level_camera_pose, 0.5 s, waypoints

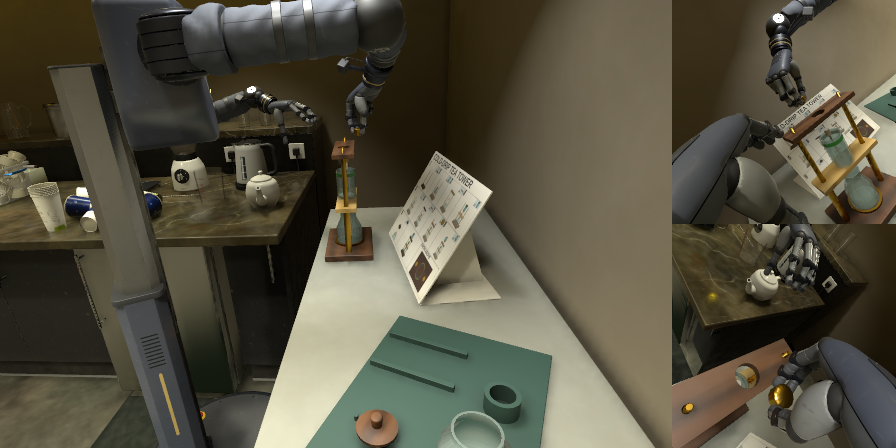R 51 176 1126, -1 100 0, -46 -1 89, 18, tips 15 31 124, 23 63 125, 5 64 125, -10 43 56, -22 42 51. L -139 192 1297, 39 83 -40, -74 54 39, 96, tips 15 12 123, 21 -106 124, 4 -106 125, -13 -107 122, -28 -104 102. Camera 1383, -3 37 93, 100 7 0
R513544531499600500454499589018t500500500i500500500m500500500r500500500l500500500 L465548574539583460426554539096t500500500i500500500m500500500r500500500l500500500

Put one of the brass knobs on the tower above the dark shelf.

R504545551499600500431499572003t501519493i499492497m500491496l501500501
